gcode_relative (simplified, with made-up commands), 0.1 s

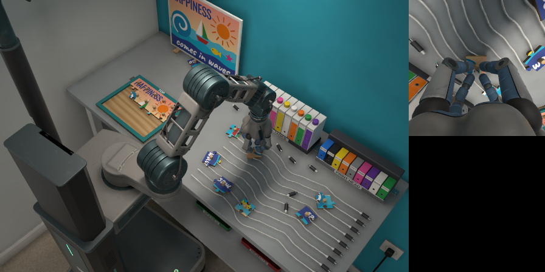R 451 -266 48, 0 0 -100, 6 100 0, 22, tips 0 -20 157, 20 0 157, 0 20 158, -20 0 157. Base. Camera -429 -682 1270, 51 37 -77, 60 -80 1

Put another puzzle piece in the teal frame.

G91 G1 X0.2 Y0.9 Z-6.5 A0.0 B0.0 C0.0 S16.5
M100 (thumb) 0.0 -2.9 2.0
M100 (index) 4.9 0.0 3.0
M100 (middle) 0.0 5.8 3.0
M100 (ring) -4.9 0.0 3.0
